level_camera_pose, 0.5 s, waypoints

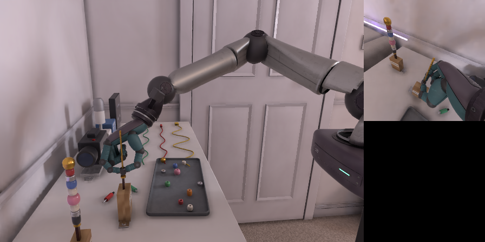R -140 287 528, 10 91 -41, -97 0 -24, 3, tips 17 33 107, 18 58 108, 6 45 63, -10 43 56, -22 42 51. Base. Camera 401, 0 28 96, 100 0 0
R465572382510591459403500476003t500500500i500500500m500500500r500500500l500500500 B500500500

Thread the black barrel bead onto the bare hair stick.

R465572382510591459403500476017t500491500i499512499m500498506r500498504l501499502
